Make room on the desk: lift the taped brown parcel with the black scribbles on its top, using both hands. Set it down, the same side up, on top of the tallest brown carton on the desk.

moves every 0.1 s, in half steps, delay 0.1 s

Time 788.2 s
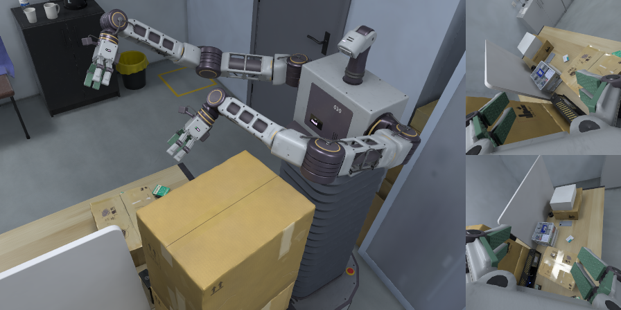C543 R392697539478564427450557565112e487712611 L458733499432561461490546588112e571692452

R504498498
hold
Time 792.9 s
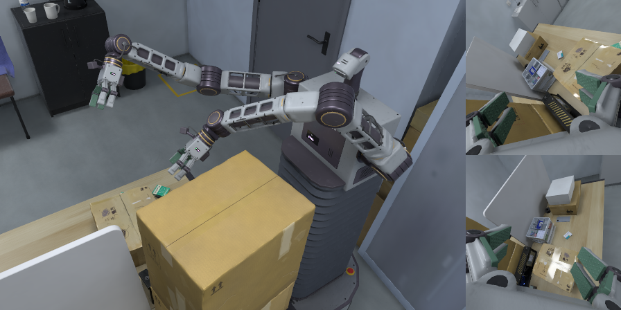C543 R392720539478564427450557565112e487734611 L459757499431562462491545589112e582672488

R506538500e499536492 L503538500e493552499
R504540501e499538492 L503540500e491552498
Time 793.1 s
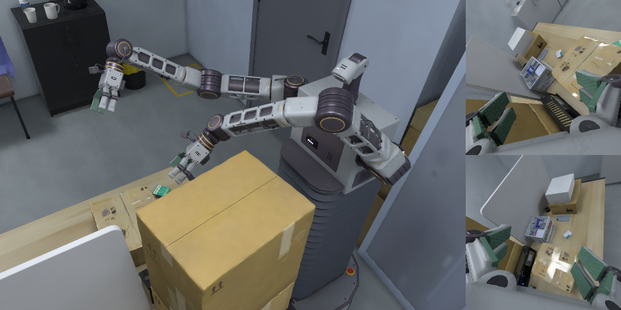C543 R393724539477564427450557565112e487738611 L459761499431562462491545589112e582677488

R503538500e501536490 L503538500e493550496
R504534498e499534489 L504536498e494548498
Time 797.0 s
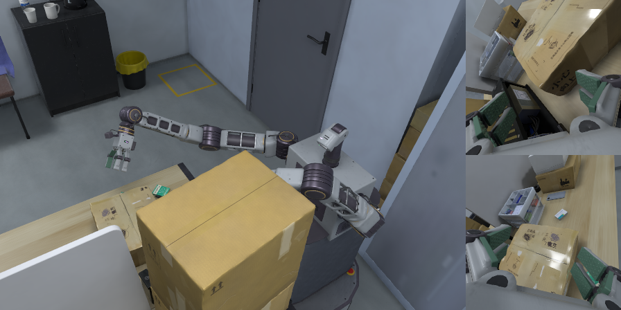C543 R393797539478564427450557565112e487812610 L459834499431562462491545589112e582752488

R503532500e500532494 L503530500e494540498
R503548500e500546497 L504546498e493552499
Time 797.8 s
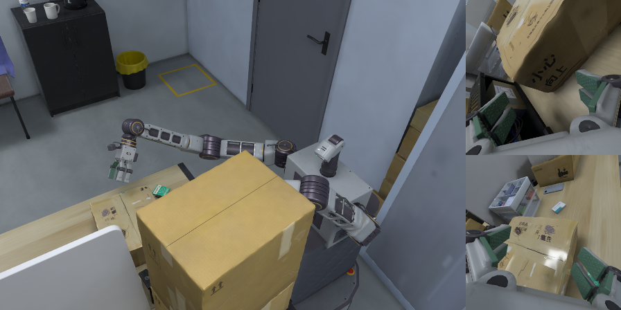C543 R393814539477564427450557565112e487828611 L459851499431562462491545589112e582767488

R503510500e499514489 L503512500e498530496
hold
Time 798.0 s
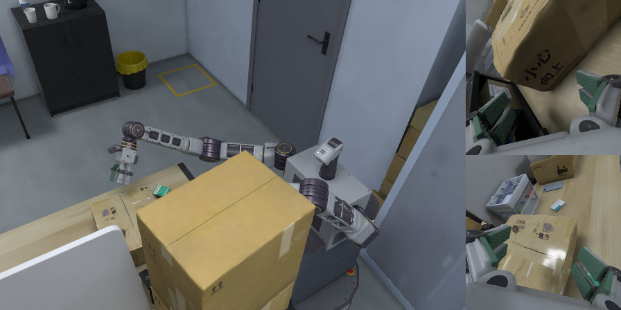C543 R393817539478564427450557565112e487831610 L459854499431562462491545589112e582771488

hold
hold
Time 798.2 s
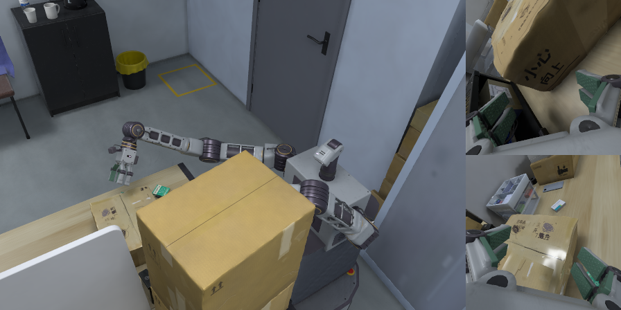C543 R393816539478564427450557565112e487832610 L459853499431562462491545589112e583772488

hold
R495528496
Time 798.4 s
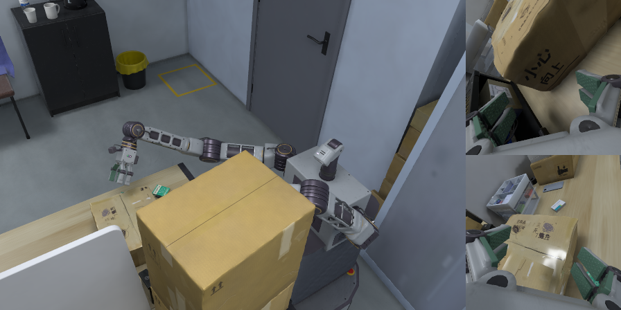C543 R393816539477564427450557565112e487832610 L459853499431562462491545589112e582772488

R491558492
R489586491
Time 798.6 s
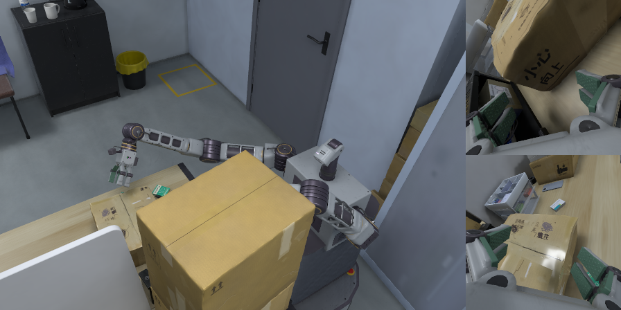C543 R392820538478565427450557565112e487833610 L459853499431562462491545589112e582772488

R493590489
R501576490
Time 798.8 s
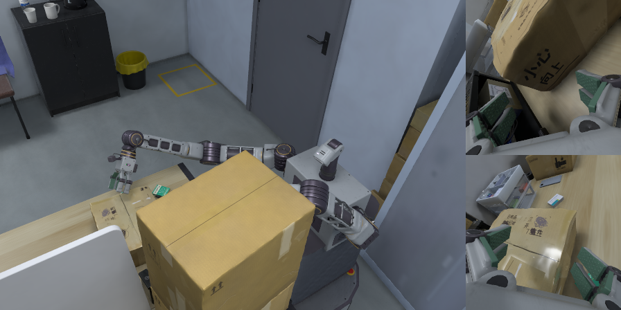C543 R390830537478565427450556566112e487838611 L459854499431562462491545589112e582772488

R504556493
R504544498
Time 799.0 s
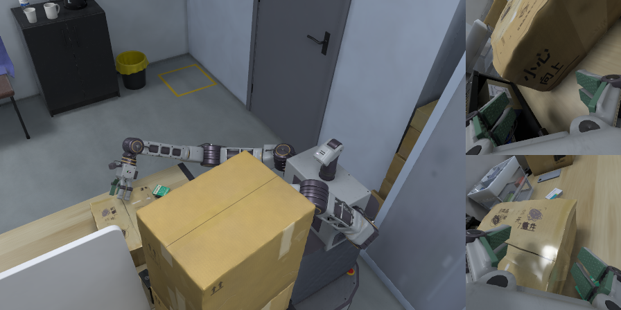C543 R390838536478565427450557565112e487843613 L459854499431562462491545589112e582772488

R507536501
R523524504
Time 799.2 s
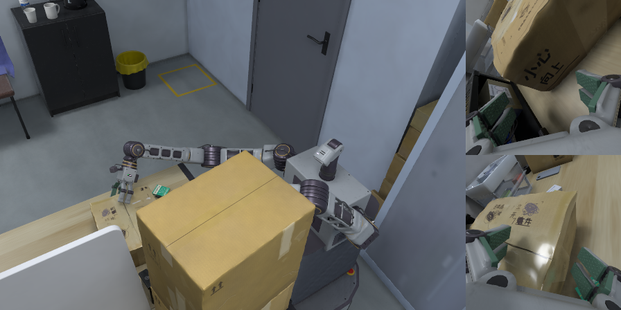C543 R390842536477564426450557565112e488846614 L459853499431562462491545589112e582772488

R543522508
R552520515
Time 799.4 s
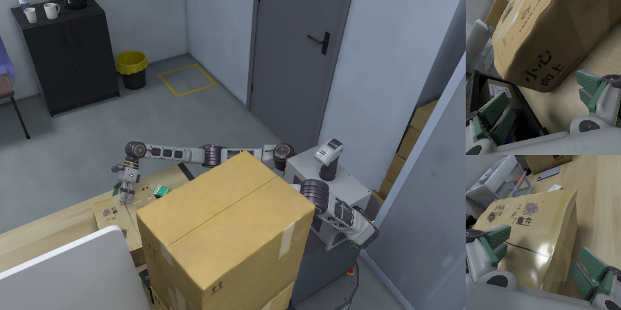C543 R393842536477563425451559564112e488849616 L459853499431562462491545589112e582772488

R551514517
R532494506
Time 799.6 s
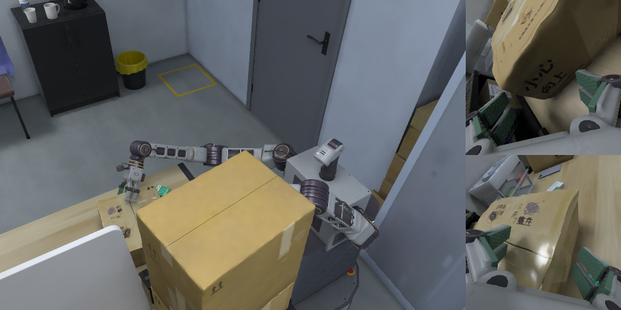C543 R398842538477562425452560564112e490852622 L459853499431562462491545589112e582772488

R515474489
R511470468e490488468
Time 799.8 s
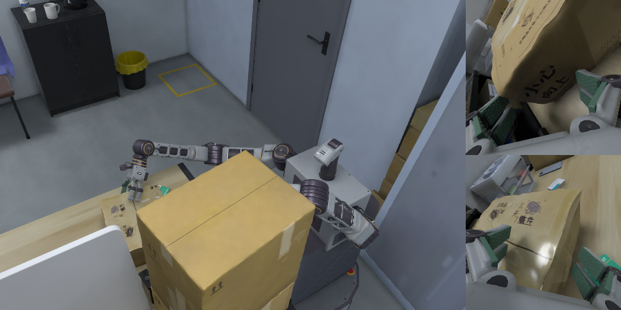C543 R400842539478564426451558565112e491853625 L459854499431562462491545589112e582772488

R518478460 L503496500500500503489
R527492465 L499496504
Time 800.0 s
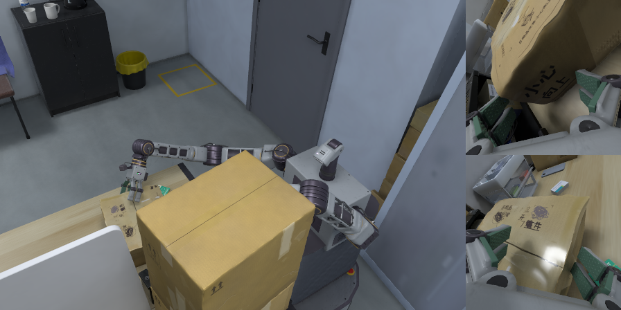C543 R401839535478564427450557565112e490851622 L459854499431562462491545589112e582772488

R534492469 L495496512500502500500e483516489
R543492468 L489500519e477526483
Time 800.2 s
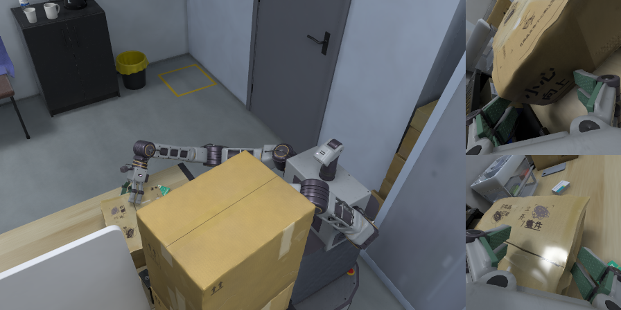C543 R402839534476565428449555567112e490852621 L459853499431561461490545589106e583772488

R545492465 L485502521e474528491
R541492467 L483500523
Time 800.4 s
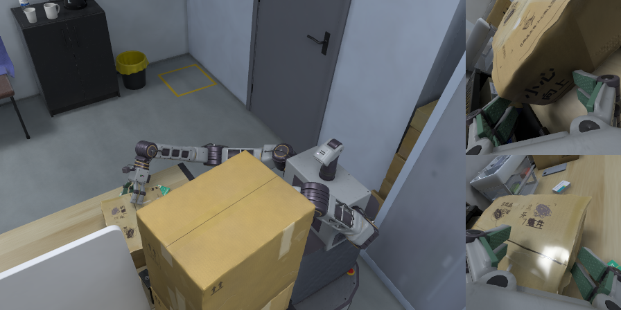C543 R404839534475566429448552567112e490852623 L459853498431561462489544589107e582772485

hold
R531490466
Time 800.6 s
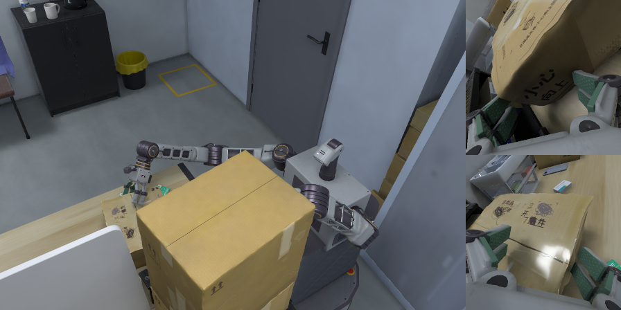C543 R405839533474566430446551567112e490853623 L459853498431561462489543590108e582773483

R531490466 L485500524494504498490
hold
